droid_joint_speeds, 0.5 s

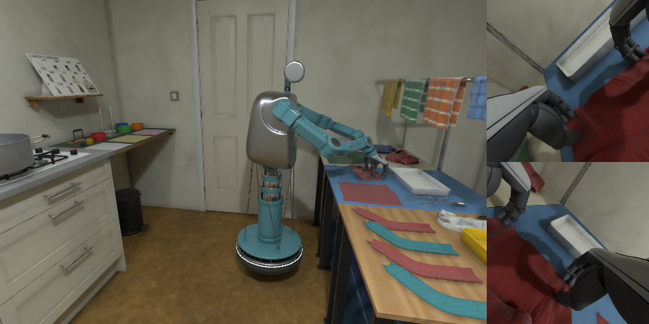R joints 60 11 -61 69 20 -67 52, 629 -67 798, 0 0 -100, 100 0 0, 22, tips 15 28 124, 21 65 125, 4 66 125. L joints 72 21 -82 71 35 -59 62, 633 111 795, -1 0 -100, -100 0 1, 23, tips 15 -28 124, 22 -66 125, 4 -65 125. Torso joints 279. Base. Camera 122 -1649 1322, -18 94 -29, 98 18 0

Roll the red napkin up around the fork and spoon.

[0.01, 0.00, -0.05, -0.03, 0.02, 0.04, 0.03, 0.77, 0.000, 0.000, 0.000, 0.000, 0.000, 0.000, 0.000, 0.000, 0.000, -0.01, -0.01, 0.00, -0.04, -0.01, 0.03, -0.01, 0.86, 0.003, -0.015, -0.002, -0.001, 0.010, -0.003, 0.002, 0.004, 0.000, -0.001, 0.000, 0.000, 0.000]
